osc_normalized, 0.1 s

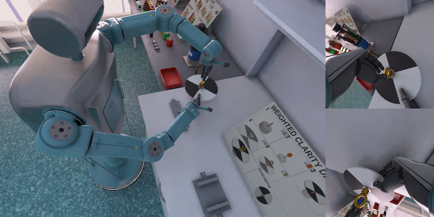R 556 200 51, 30 95 1, 0 1 -100, 0, tips 16 36 123, 21 49 124, 6 50 124. L 571 270 140, -4 -25 -97, -17 -95 25, 13, tips 15 -33 124, 21 -61 125, 4 -61 125. Base. Camera 346 -426 825, 1 56 -83, 100 7 5

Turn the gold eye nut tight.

[0.000, 0.000, 0.000, 0.000, 0.000, 0.000, 1.00, 0.000, 0.000, 0.000, 0.000, 0.000, 0.000, 0.000, 0.000, 0.000, -0.004, 0.000, -0.002, -0.002, -0.005, 0.283, 0.72, 0.000, 0.000, 0.000, 0.000, 0.000, 0.000, 0.000, 0.000, 0.000, 0.000, 0.000, 0.000]
